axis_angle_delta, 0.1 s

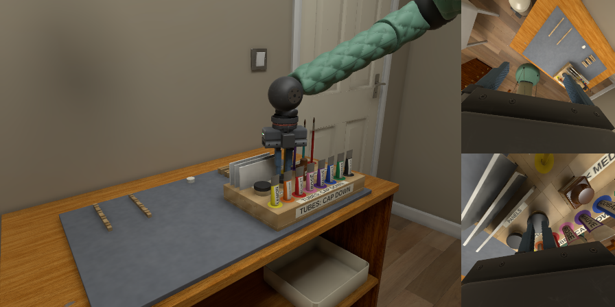R 550 -436 103, 0 1 -100, -84 -54 -1, 16. L 840 -36 625, 0 0 -100, 0 -100 0, 110. Camera 327 302 403, 44 -84 -31, -89 -45 -3

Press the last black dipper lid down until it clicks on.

right position: 0.1 -0.1 -0.6; rotation: -0.99 0.11 0.01 0.5
left position: 0.0 0.0 0.0
